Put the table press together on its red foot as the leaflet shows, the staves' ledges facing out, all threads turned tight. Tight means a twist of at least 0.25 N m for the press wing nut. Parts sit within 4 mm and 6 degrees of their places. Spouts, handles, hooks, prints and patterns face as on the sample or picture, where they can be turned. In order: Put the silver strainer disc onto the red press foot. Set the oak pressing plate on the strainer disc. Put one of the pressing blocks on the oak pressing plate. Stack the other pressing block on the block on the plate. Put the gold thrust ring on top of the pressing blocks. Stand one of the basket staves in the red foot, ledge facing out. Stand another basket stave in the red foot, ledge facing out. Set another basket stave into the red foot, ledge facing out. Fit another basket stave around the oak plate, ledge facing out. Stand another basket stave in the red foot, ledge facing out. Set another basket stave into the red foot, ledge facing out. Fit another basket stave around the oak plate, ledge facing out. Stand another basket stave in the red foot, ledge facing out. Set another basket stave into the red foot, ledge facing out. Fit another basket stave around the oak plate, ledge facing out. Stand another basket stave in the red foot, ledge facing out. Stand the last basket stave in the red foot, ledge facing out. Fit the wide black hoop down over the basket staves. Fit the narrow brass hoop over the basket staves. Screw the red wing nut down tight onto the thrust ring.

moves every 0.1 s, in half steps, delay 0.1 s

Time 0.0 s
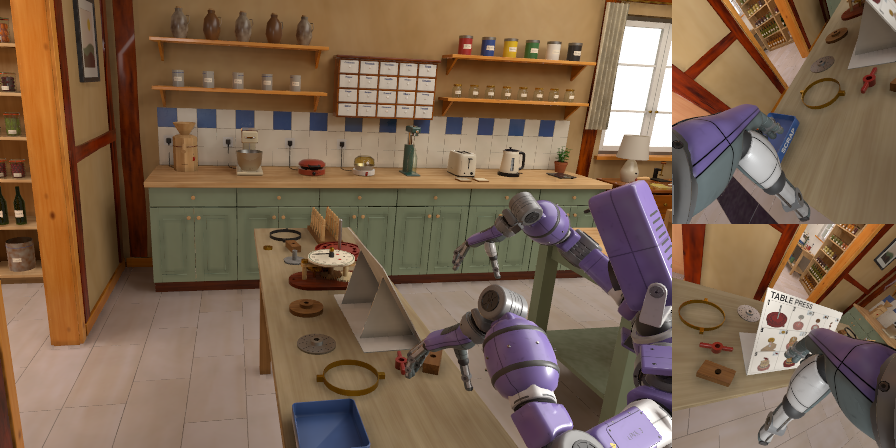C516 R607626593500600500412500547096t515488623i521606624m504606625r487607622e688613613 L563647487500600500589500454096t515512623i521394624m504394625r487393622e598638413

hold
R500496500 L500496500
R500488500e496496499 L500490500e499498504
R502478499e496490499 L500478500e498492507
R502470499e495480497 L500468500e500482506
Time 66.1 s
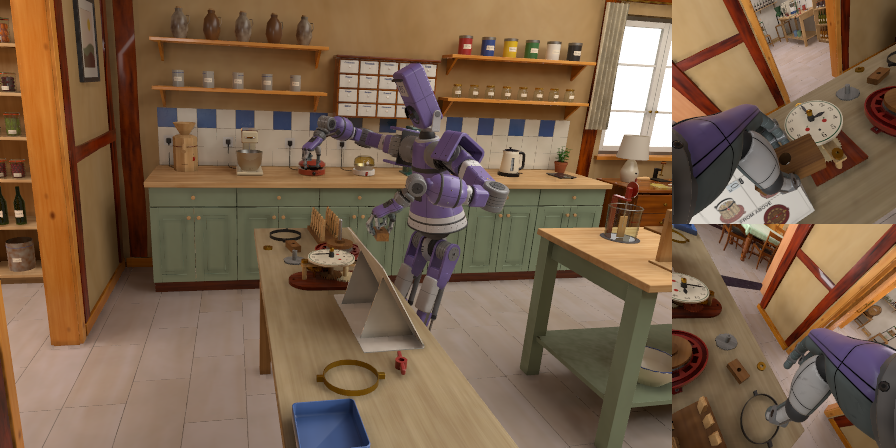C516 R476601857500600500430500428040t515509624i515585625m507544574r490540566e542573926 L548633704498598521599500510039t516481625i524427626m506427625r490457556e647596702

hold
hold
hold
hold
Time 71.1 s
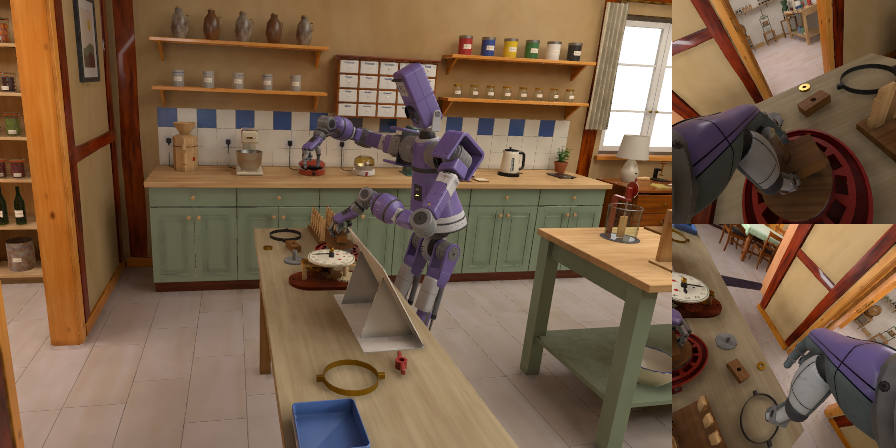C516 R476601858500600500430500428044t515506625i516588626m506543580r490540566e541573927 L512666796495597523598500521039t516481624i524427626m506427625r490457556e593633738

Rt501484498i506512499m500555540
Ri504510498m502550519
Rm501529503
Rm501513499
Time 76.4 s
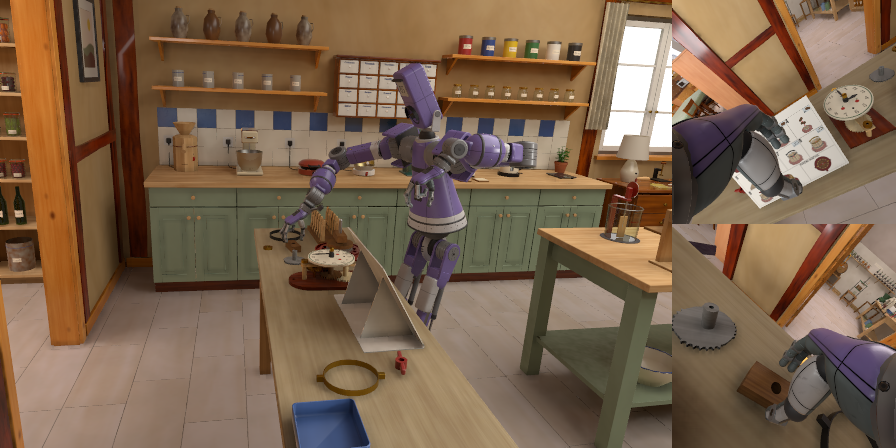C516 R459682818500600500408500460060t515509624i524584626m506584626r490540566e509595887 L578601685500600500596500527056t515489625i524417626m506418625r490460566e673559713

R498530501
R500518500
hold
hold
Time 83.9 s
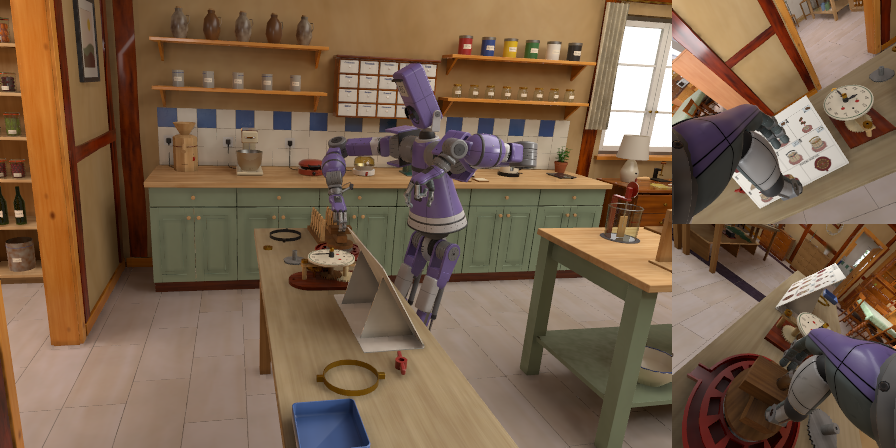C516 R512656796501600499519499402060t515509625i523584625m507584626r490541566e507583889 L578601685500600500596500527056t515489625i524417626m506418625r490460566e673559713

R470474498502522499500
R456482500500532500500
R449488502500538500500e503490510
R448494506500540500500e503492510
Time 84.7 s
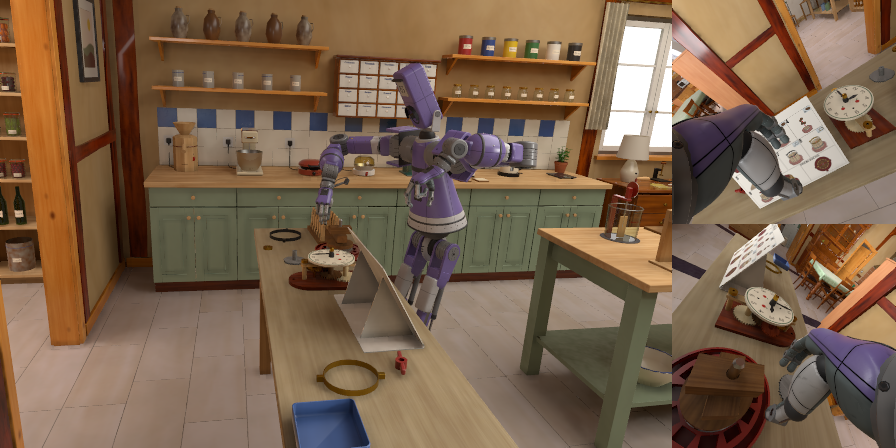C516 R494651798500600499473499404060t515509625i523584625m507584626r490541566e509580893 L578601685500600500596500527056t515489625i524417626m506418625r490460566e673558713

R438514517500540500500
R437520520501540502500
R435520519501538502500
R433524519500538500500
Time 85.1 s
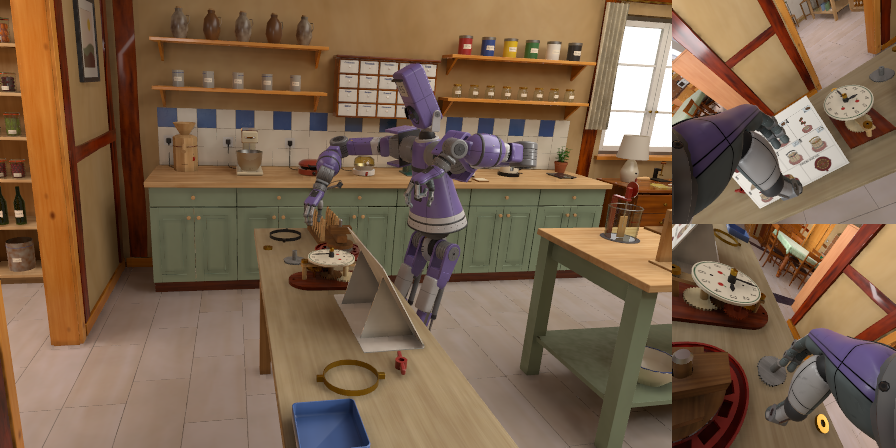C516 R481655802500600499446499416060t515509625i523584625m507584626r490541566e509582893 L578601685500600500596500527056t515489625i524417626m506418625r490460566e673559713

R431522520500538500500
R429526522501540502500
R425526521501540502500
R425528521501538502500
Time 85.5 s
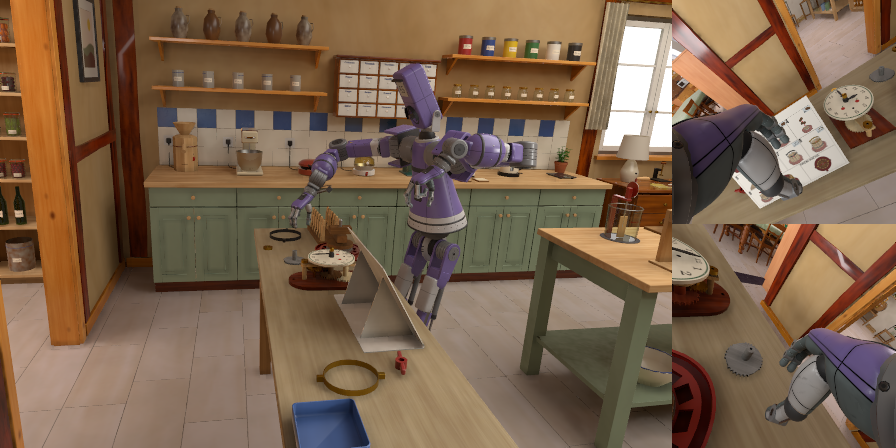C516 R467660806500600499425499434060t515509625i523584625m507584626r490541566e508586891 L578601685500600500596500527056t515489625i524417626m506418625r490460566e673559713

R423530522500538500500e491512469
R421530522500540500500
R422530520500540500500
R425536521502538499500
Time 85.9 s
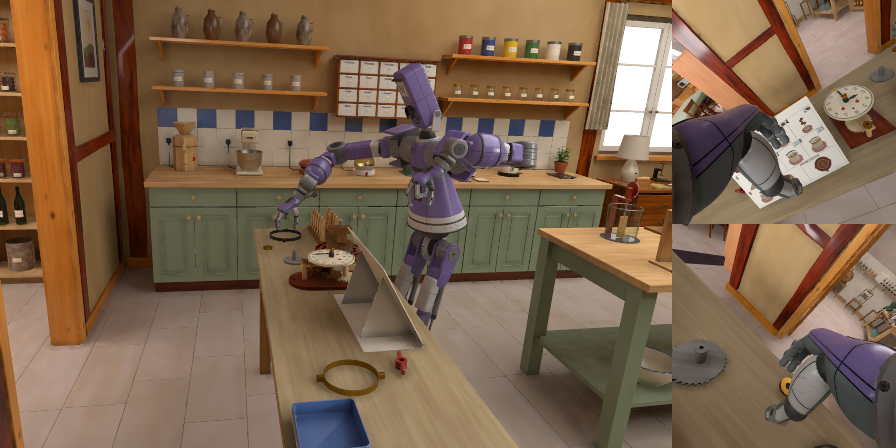C516 R450666811500600499409500458060t515509625i523584625m507584626r490541566e507589884 L578601685500600500596500527056t515489625i524417626m506418625r490460566e673558713

R422536520501538502500
R428540518501538502500
R437540514501536502500
R457538510500528500500 L500500500
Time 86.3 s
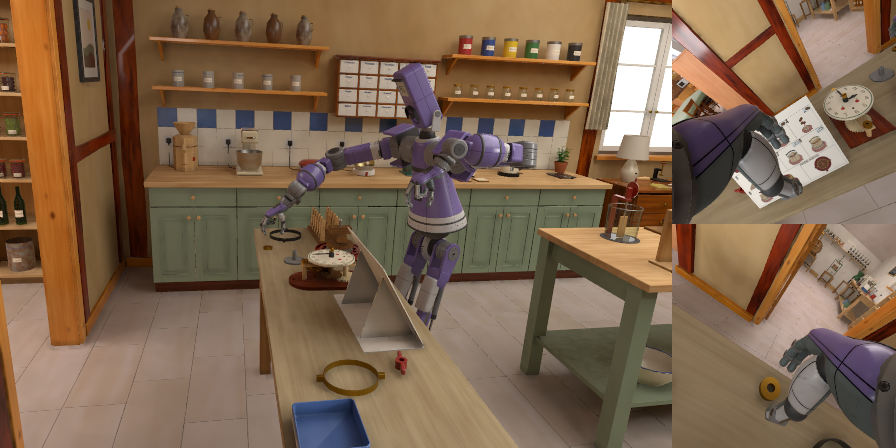C516 R435674815500600500401500484060t515509625i523584625m507584626r490541566e505594873 L578601685500600500596500527056t515489625i524417626m506418625r490460566e673559713

R476530505500518500500
R490518503501510502500
hold
hold
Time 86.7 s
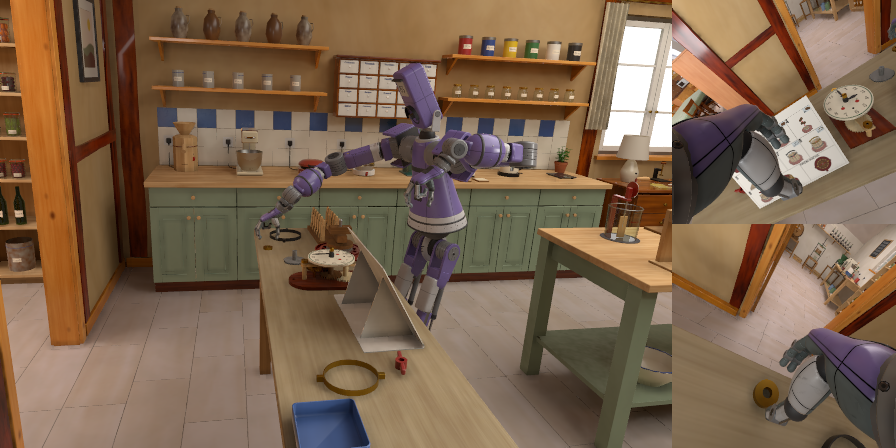C516 R430679816500600500400500497060t515509625i523584625m507584626r490541566e505599865 L578601685500600500596500527056t515489625i524417626m506418625r490460566e673559713

hold
R499512498
R499526498
R499538496
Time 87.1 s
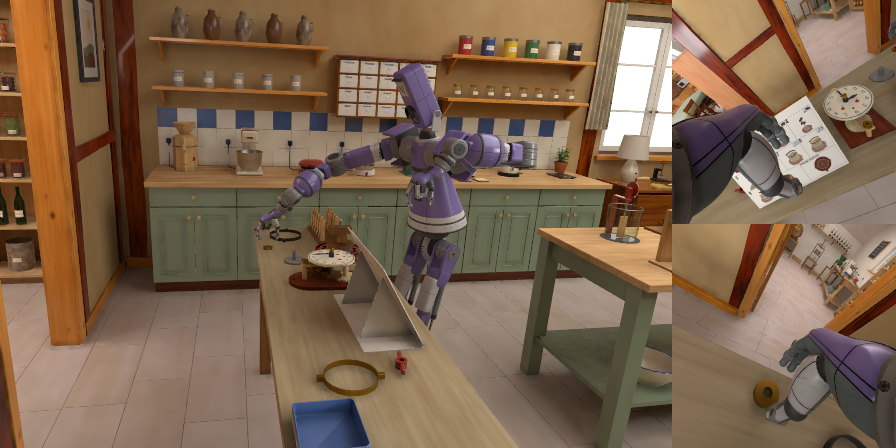C516 R430681816500600500400500496060t515509625i523584625m507584626r490541566e505600864 L578601685500600500596500527056t515489625i524417626m506418625r490460566e673559713

R499542498
R499540498500498500500
R500532500
R500516500
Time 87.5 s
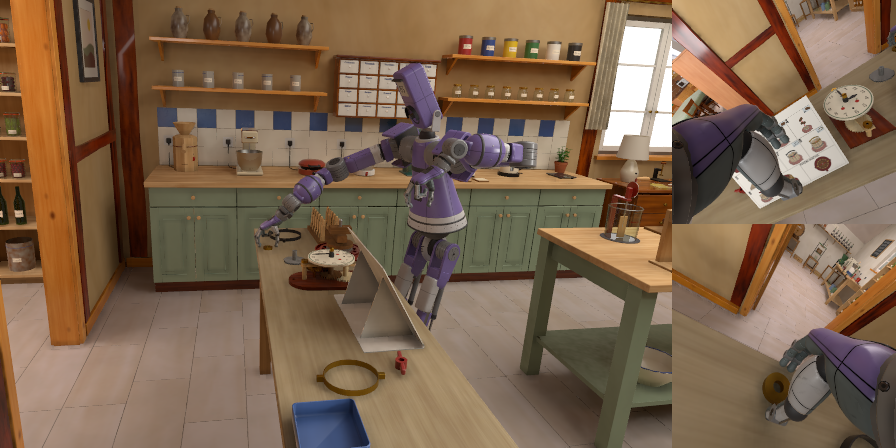C516 R430689816500600500400500496060t515509625i523584625m507584626r490541566e507605859 L578601685500600500596500527056t515489625i524417626m506418625r490460566e673559713

R500506500
R500502500
hold
Rt500502500i500497501m499497500
Rt500504500i500495501m500495500
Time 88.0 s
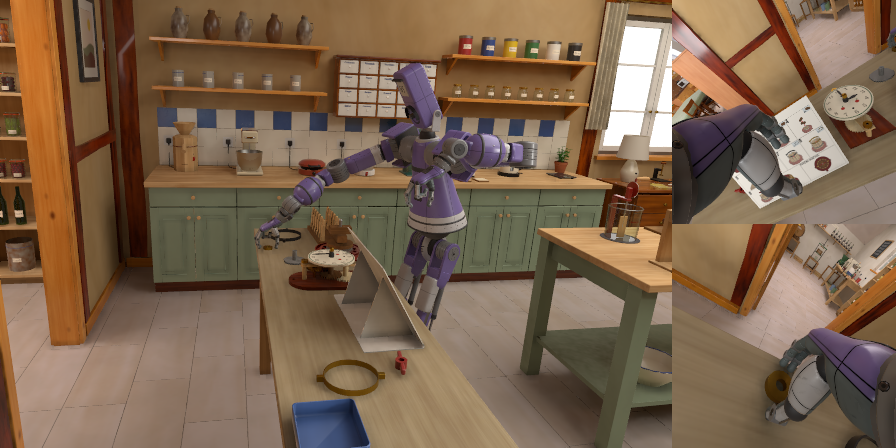C516 R430690816500600500400500496060t515509625i523584625m507584626r490541566e507606857 L578601685500600500596500527056t515489625i524417626m506418625r490460566e673559713

Ri500495500
Rt500504500i500496500m500495500
Rt500504500i500495500m500494500
Rt500504500i500495500
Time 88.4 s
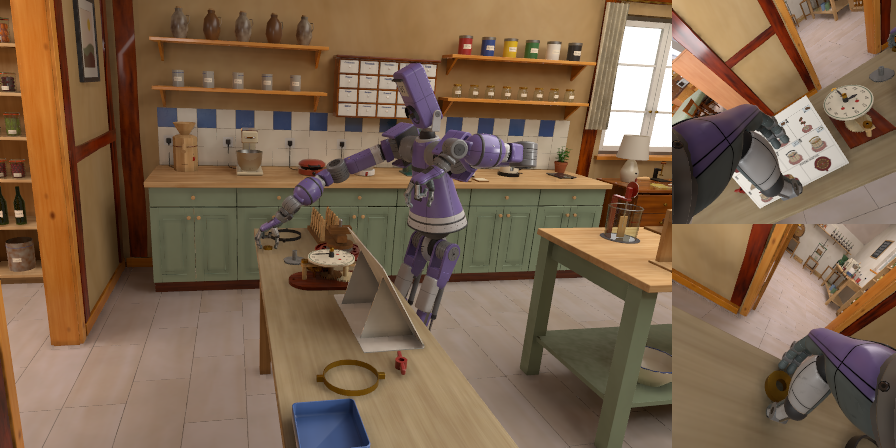C516 R430690816500600500400500496052t515512625i523579626m507580626r490541566e507606857 L578601685500600500596500527056t515489625i524417626m506418625r490460566e673559713

Rt500504500i500494500m500494500
Rt500505500i500494500m500494500
Ri500494500m500495500
Rt500505500i500494500m500494500
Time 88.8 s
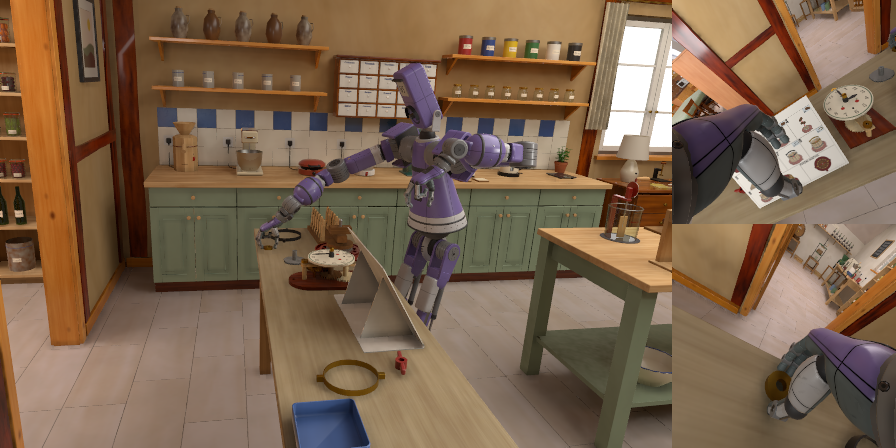C516 R430690816500600500400500495043t515515625i523573626m506573626r490541566e507606857 L578601685500600500596500527056t515489625i524417626m506418625r490460566e673559713

Rt500505500i500493500m500494500
Rt500502499i500498499m500499499
Rt500507499i500496499m500498499r500500499
Rt501514498i499494498m500496498r500500497
R500498500t501517497i499492498m499493498
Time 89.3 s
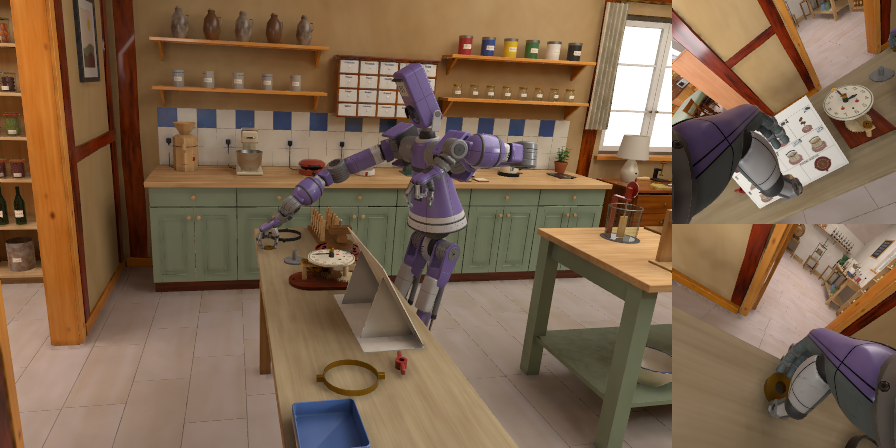C516 R430690816500600500400500496037t515517625i524569626m507569625r490541566e507606857 L578601685500600500596500527056t515489625i524417626m506418625r490460566e673559713

R502482499r500500497e492482515
R506462500500496500500t501516497i499491498m499492498r500500497e486468533
R525440499500482500500e487454564
R545428496500470500500t501514498m500493498r500500497e491448586
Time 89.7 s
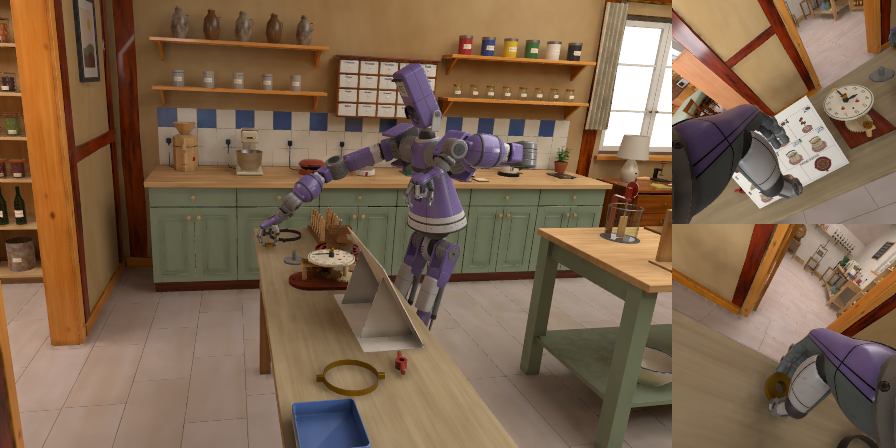C516 R431685816500600500400500493035t515518624i524569626m506569625r490541562e506603861 L578601685500600500596500527056t515489625i524417626m506418625r490460566e673559713

R558422492500464500500t501516497m500492497r500501497
R566428490501462498500
R568426485499460498500r500501497
R570434482499460498500m500493498
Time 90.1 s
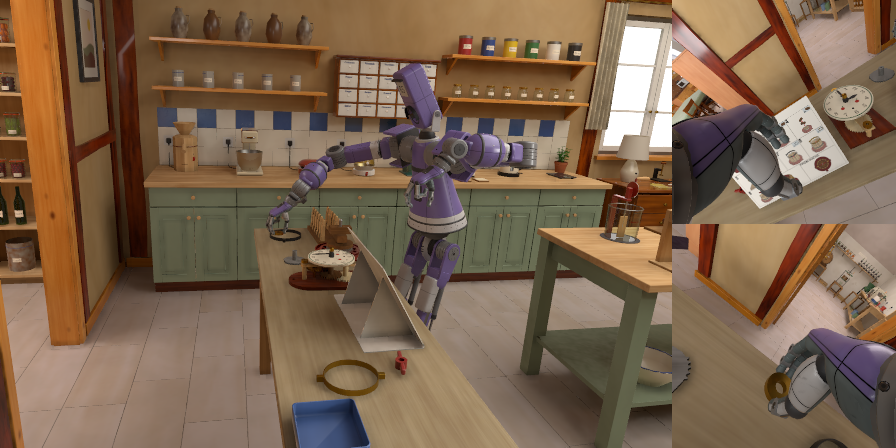C516 R443669814500600500405500468035t515518625i524569626m506569625r490542558e505593878 L578601685500600500596500527056t515489625i524417626m506418625r490460566e673559713

R572440482499460498500
R571444480499460498500r500501499
R573448479499460498500
R575450479499460498500
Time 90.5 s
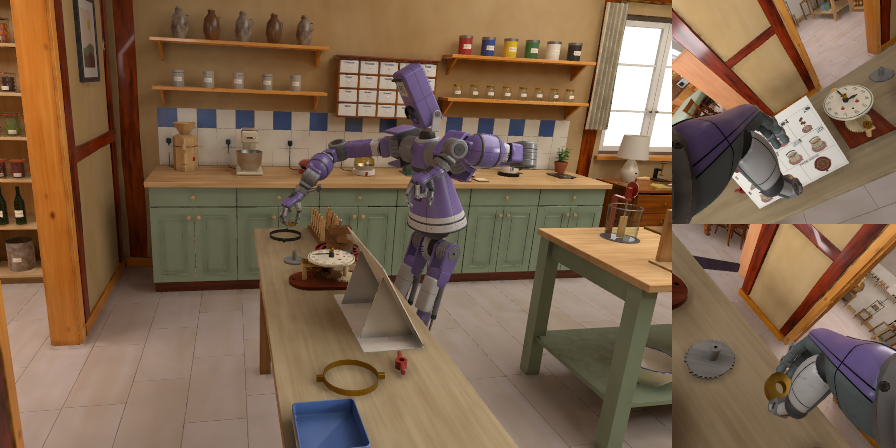C516 R458657810500600500418500443035t515518625i524569626m506569625r490542556e508586889 L578601685500600500596500527056t515489625i524417626m506418625r490460566e673559713

R575452479500460500500e509472524
R573456479500460500500
R573458479499460498500
R573464479501460498500
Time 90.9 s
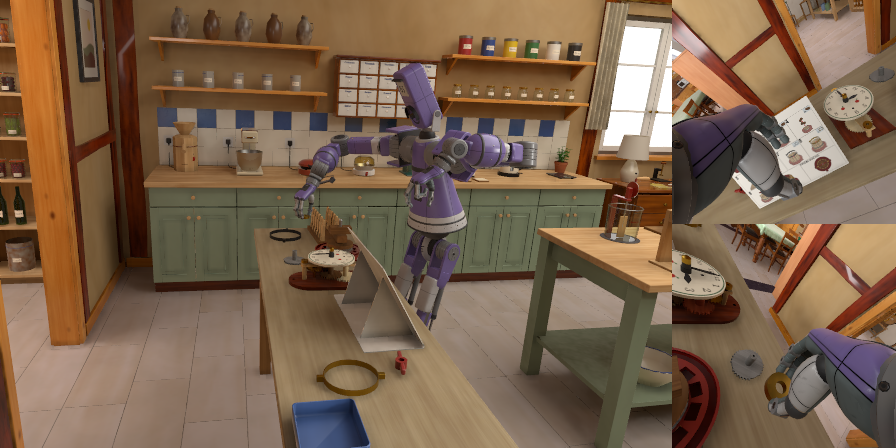C516 R474648806499600500438500422035t515518625i524569626m506569625r490543556e510580894 L578601685500600500596500527056t515489625i524417626m506418625r490460566e673559713

R573464479499460498500
R573468479499460498500
R572472482499460498500
R570474482500460500500
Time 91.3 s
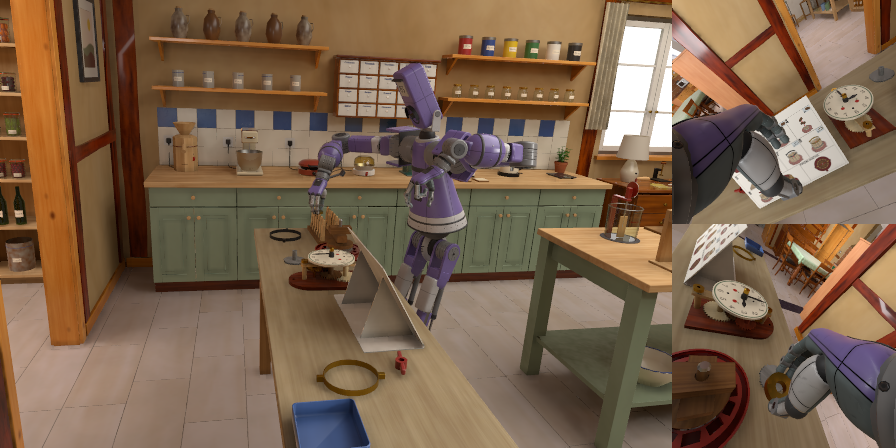C516 R489641802500600500462500407035t515518625i524569626m506569625r490543556e511578896 L578601685500600500596500527056t515489625i524417626m506418625r490460566e673559713

R568478485500460500500
R565482486500462500500
R561488487499462498500e493490490
R556496486499462498500
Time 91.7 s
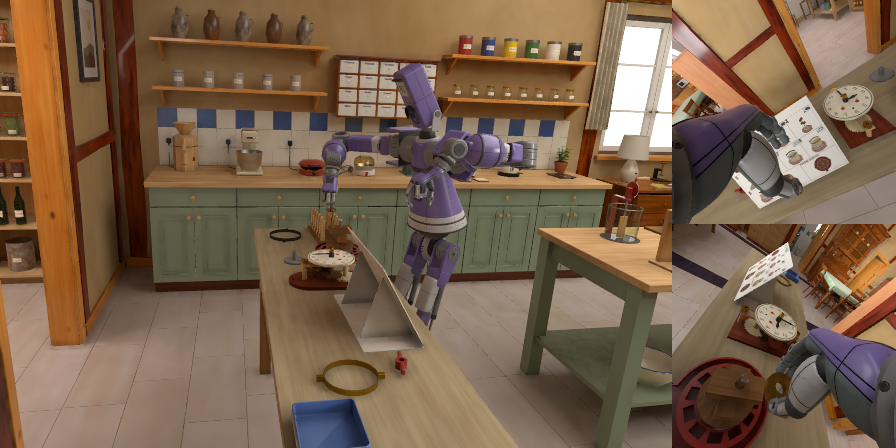C516 R503636799499600500490500400035t515518625i524569626m506569625r490543556e510577896 L578601685500600500596500527056t515489625i524417626m506418625r490460566e673559713

R547508489500462500500
R535518492500466500500
R520530496499476498500
R508534498499488498500
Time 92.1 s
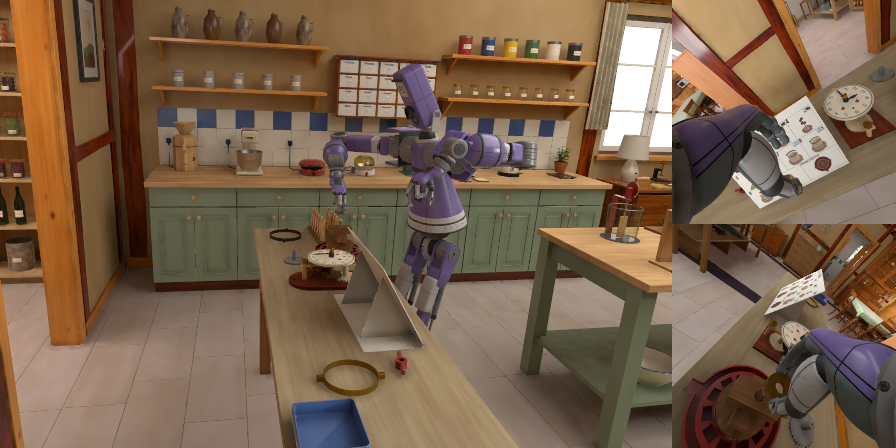C516 R512639797500600500516500401035t515518625i524569626m506569625r490543556e509576893 L578601685500600500596500527056t515489625i524417626m506418625r490460566e673558713

R500522500
hold
hold
hold
R501506498502500499500
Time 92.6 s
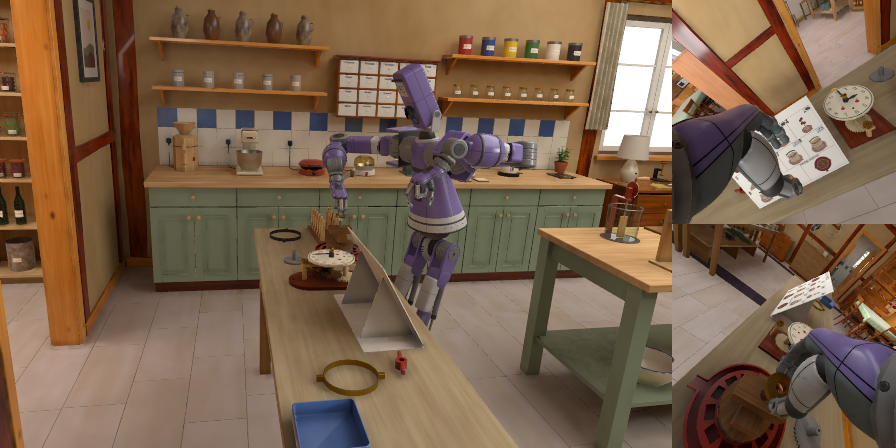C516 R512643797500600500519500402035t515518625i524569626m506569625r490543556e508579892 L578601685500600500596500527056t515489625i524417626m506418625r490460566e673559713

R503514497504500501500
R503520497
R501522498
R500528500
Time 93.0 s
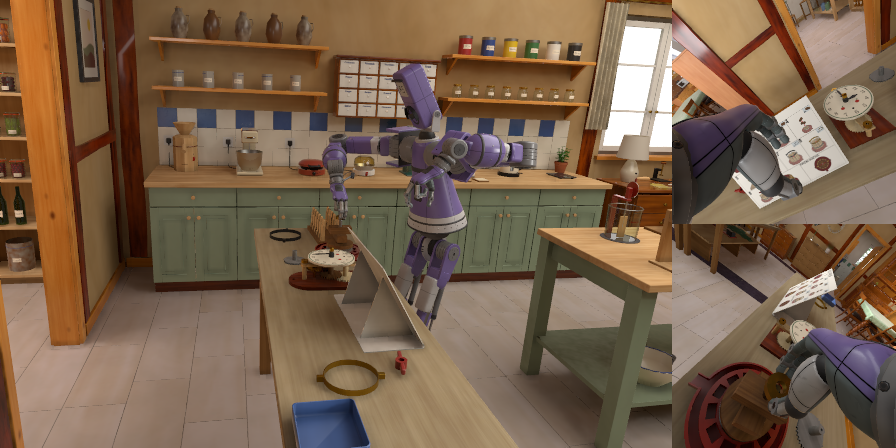C516 R513645796500600502519502402035t515518625i524569626m506569625r490543556e507579890 L578601685500600500596500527056t515489625i524417626m506418625r490460566e673559713

R500532500
R500530500
R500524500
R500514500
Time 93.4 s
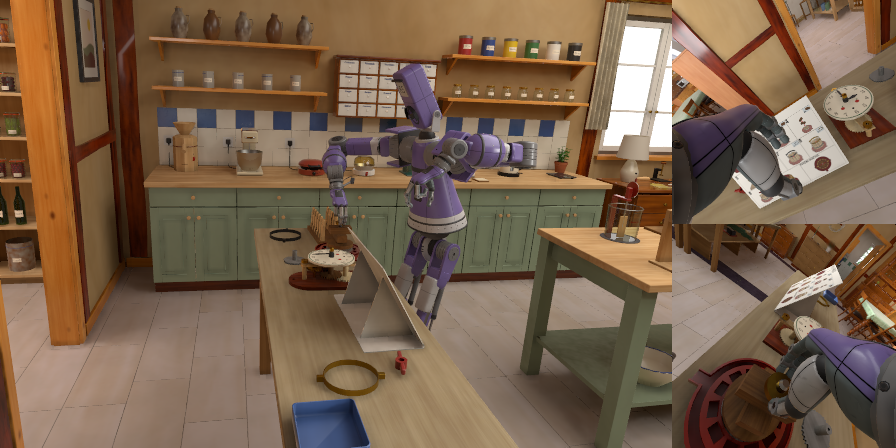C516 R513651796500600502519502402035t515518625i524569626m506569625r490543556e507582889 L578601685500600500596500527056t515489625i524417626m506418625r490460566e672559713

hold
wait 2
Rt501508499i499495499m500496499
Rt500501500i500500501m500499500
Rt500499500i500501500m500501500
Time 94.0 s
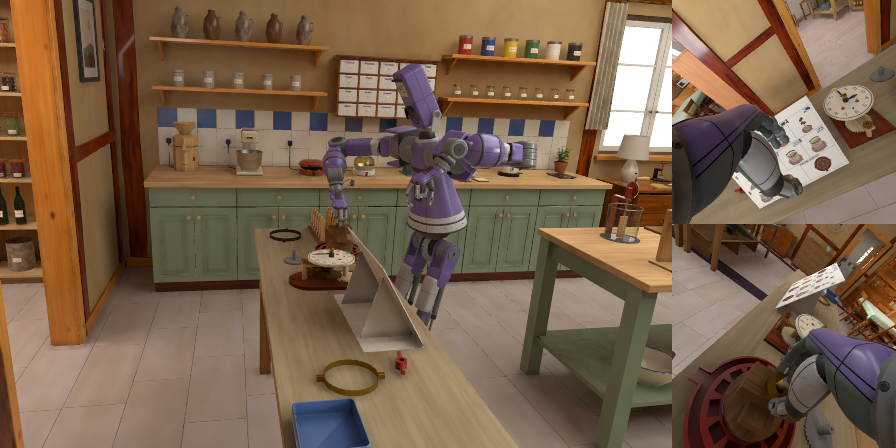C516 R513653796500600502519502402036t515518625i524569626m506569626r490543556e507583889 L578601685500600500596500527056t515489625i524417626m506418625r490460566e673559713

Rt500499500i500502500m500502500
Rt500498500m500502500
Rt500498500i500503500m500503500
Rt500493500i500510500m500510500r500499504
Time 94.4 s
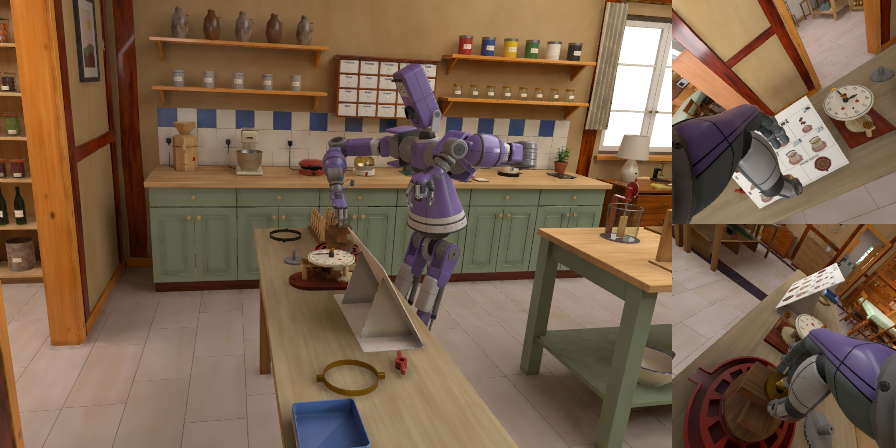C516 R513653796500600502519502402040t515516625i524571626m506571626r490543556e507583889 L578601685500600500596500527056t515489625i524417626m506418625r490460566e673559713

Ri500511500m500511500r500498506
Rt500497499i500508499m500508499r500497507
Rr500499505
Rt500501500r500500504
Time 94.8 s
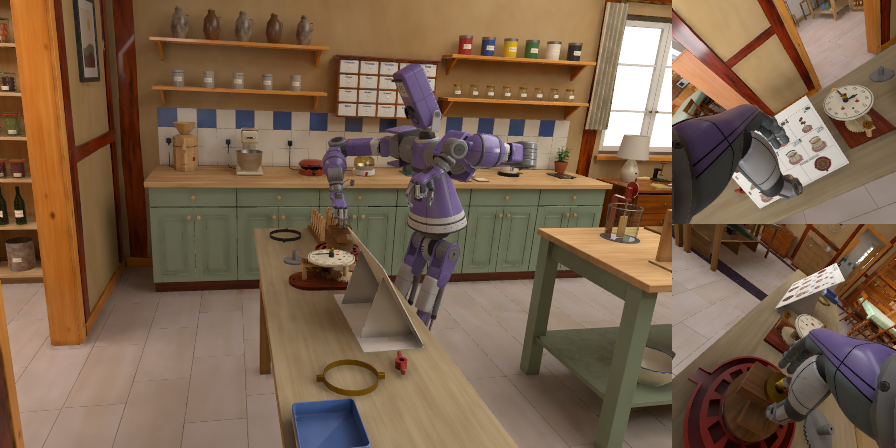C516 R513653796500600502519502402056t515510625i524581626m506581626r490541562e507583889 L578601685500600500596500527056t515489625i524417626m506418625r490460566e672559713

hold
R500492500r500500502
R500476500
R491458507500504500500e503476512
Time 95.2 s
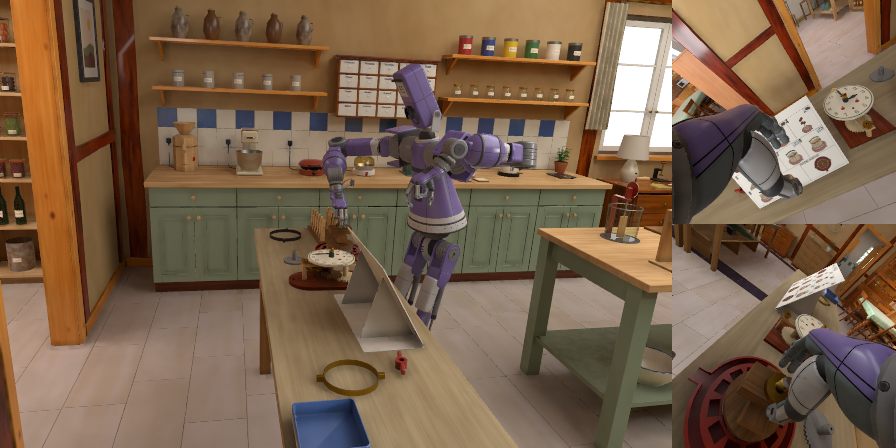C516 R513653796500600502519502402056t515511624i524582625m506582625r490541565e507583889 L578601685500600500596500527056t515489625i524417626m506418625r490460566e672559713

R478446519500510500500
R466438535500516500500
R458436549500522500500
R451432562500528500500
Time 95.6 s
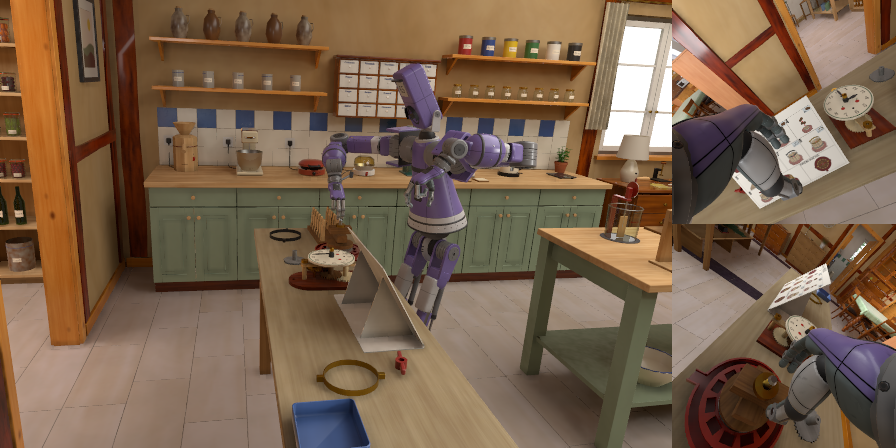C516 R509642800500600502513501401056t515511625i524582625m506582625r490540566e509578895 L578601685500600500596500527056t515489625i524417626m506418625r490460566e673559713

R451434570500532500500
R454438573500534500500
R455442575498534501500
R457444577498534501500
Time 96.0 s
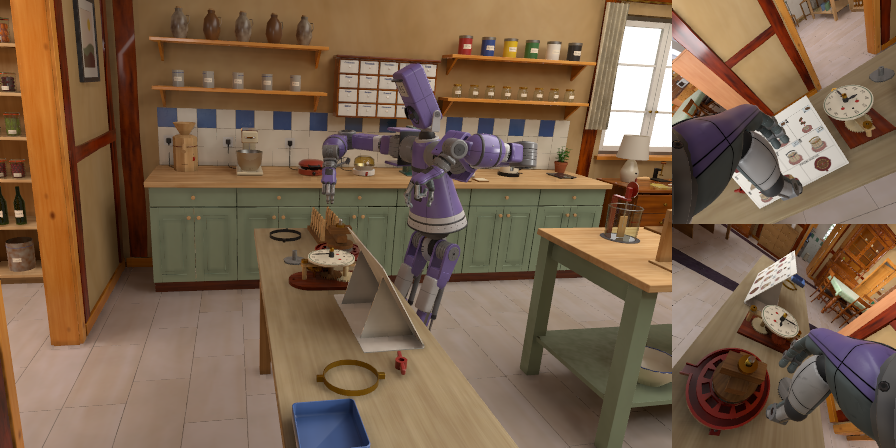C516 R499629814500600501491501400056t515511625i524582625m506582625r490540566e519574909 L578601685500600500596500527056t515489625i524417626m506418625r490460566e673559713

R456446581500534500500
R456446581500536500500
R458450580500536500500
R456448581500536500500
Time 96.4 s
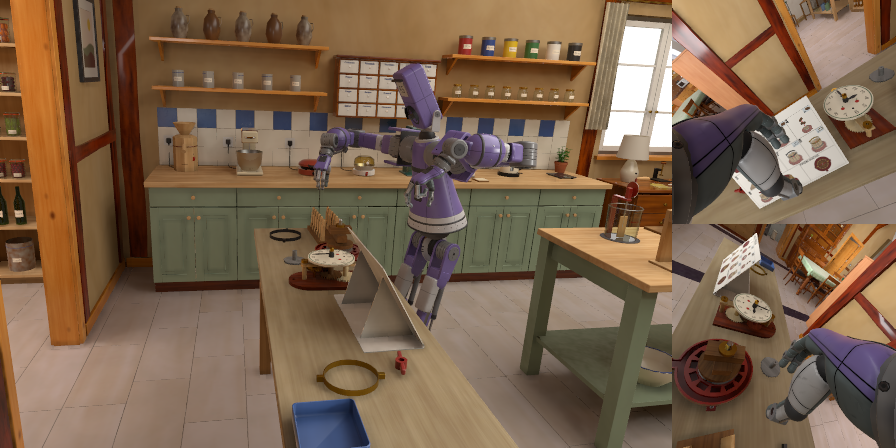C516 R490617830500600500466500406056t515511625i524582625m506582625r490540566e530573919 L578601685500600500596500527056t515489625i524417626m506418625r490460566e673559713

R458450580502536499500
R458452578502536499500
R460456572502534499500
R466462562500528500500
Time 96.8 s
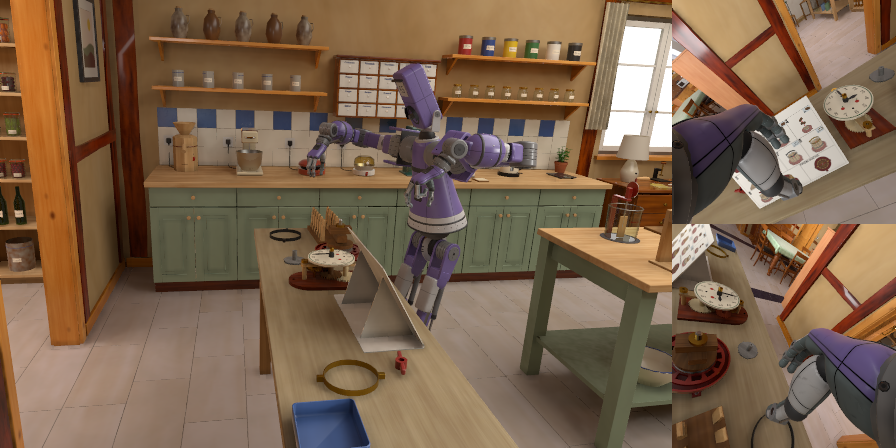C516 R482607847500600500443500418056t515511625i524582625m506582625r490540566e538573925 L578601685500600500596500527056t515489625i524417626m506418625r490460566e673559713

R475474543500520500500
R484484525502512499500
hold
R499498502
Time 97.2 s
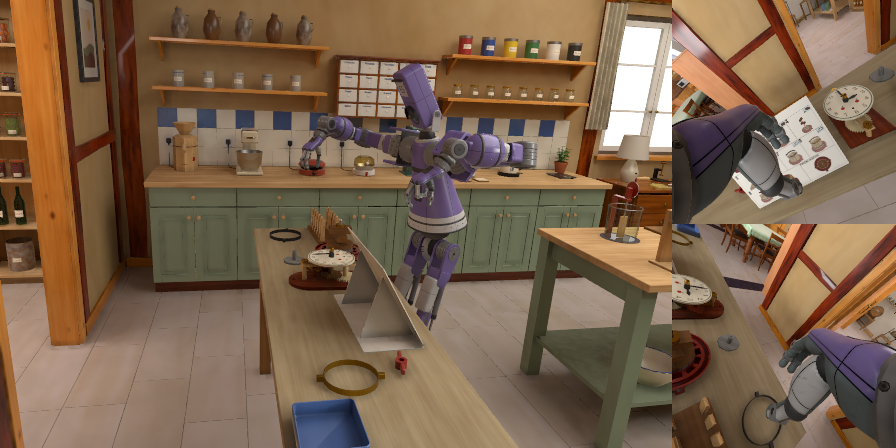C516 R476601857501600500431500428056t515511625i524582625m506582625r490540566e541573926 L578601685500600500596500527056t515489625i524417626m506418625r490460566e673559713

R500500500501500502500
hold
hold
B499499497
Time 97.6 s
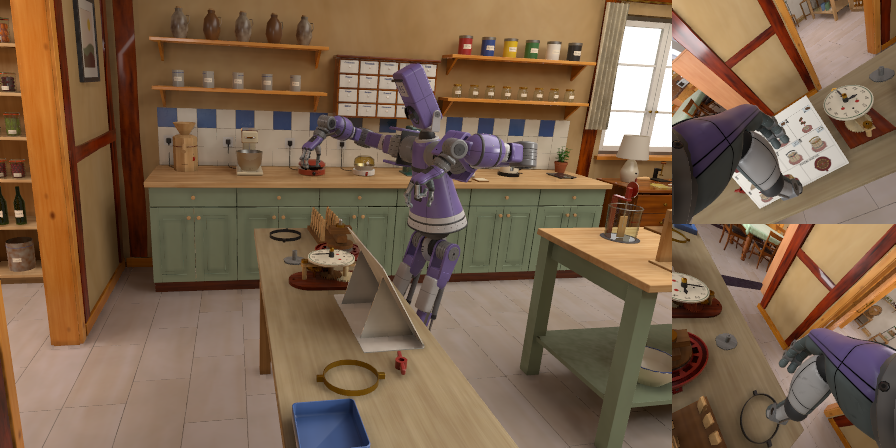C516 R476600857500600500430500428056t515511625i524582625m506582625r490540566e541573927 L578601685500600500596500527056t515489625i524417626m506418625r490460566e673559713

B498497489
B495494476
B492491463
B489488451
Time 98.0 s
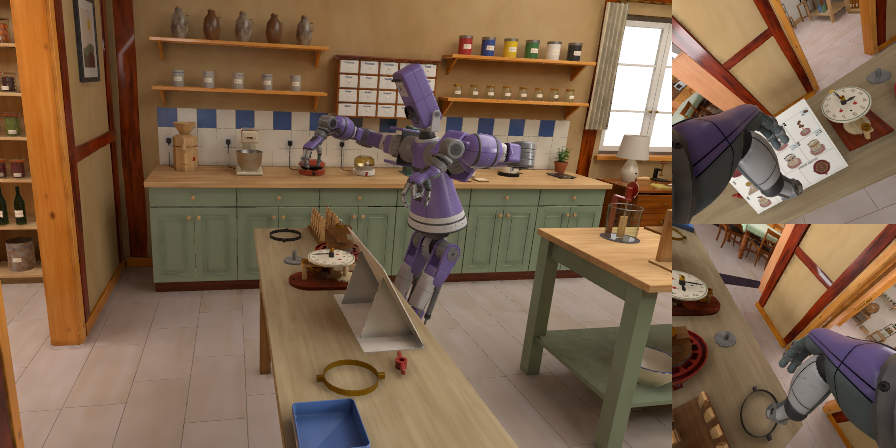C516 R477600862500600501428500430056t515511625i524582625m506582625r490540566e544573930 L574601687500600500597500524056t515489625i524417626m506418625r490460566e669559712

B488486442
B486484434
B484482426
B483481423
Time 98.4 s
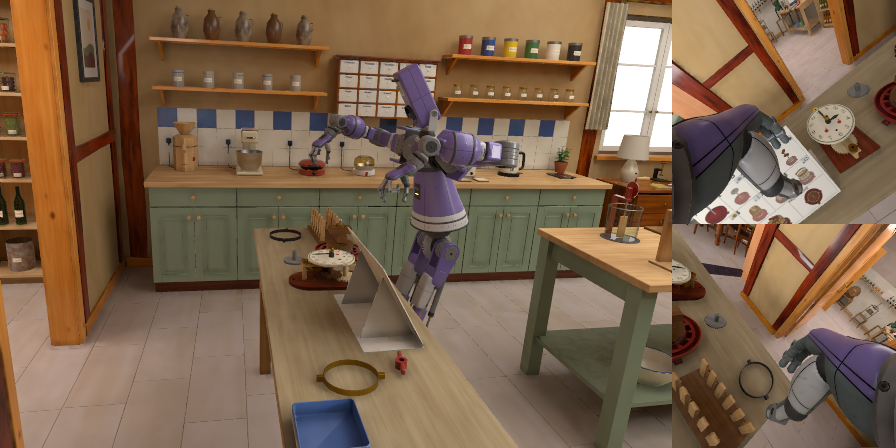C516 R488600891500600500418500443056t515511625i524582625m506582625r490540566e565573946 L555601702500600500600500507056t515489625i524417626m506418625r490460566e653559711

R502500501 B483481420
B482481420
B483482423
B484483428
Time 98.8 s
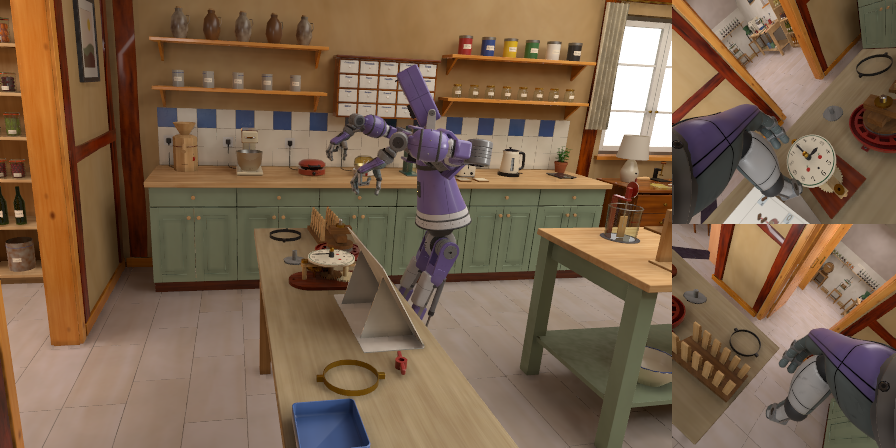C516 R510601927500600500407500464056t515511625i524582625m506582625r490540566e598573963 L532601728500600500599500484056t515489625i524417626m506418625r490460566e629559714

B486484434
B488486444
B491489455
B493492466
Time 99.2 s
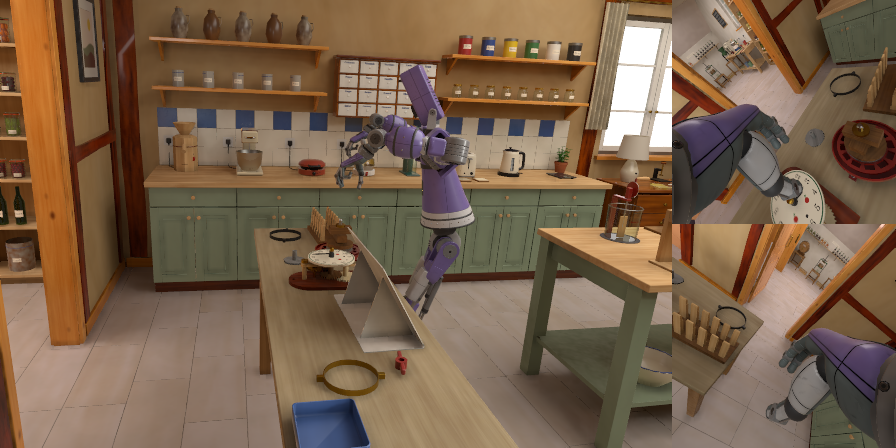C516 R535600952500600500402500482056t515511625i524582625m506582625r490540566e628573971 L518601753500600500594500466056t515489625i524417626m506418625r490460566e611559720

B495495478
B498497490
hold
hold
